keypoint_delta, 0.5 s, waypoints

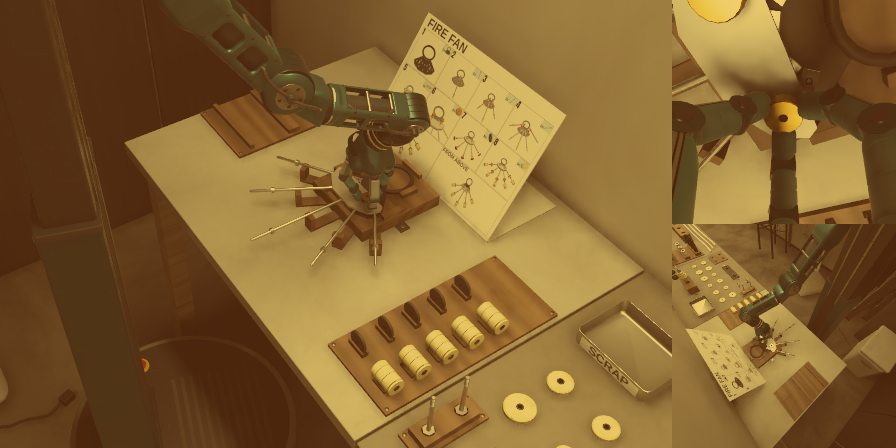R 82 1261 1315, -1 100 -1, 94 0 -34, 19, tips 0 -19 151, 16 9 151, -14 8 151. Base. Camera 1324, 1 71 70, 100 -1 0

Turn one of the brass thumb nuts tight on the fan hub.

R498501500511501507494500494t500526485i467483476m532483476 B500500500
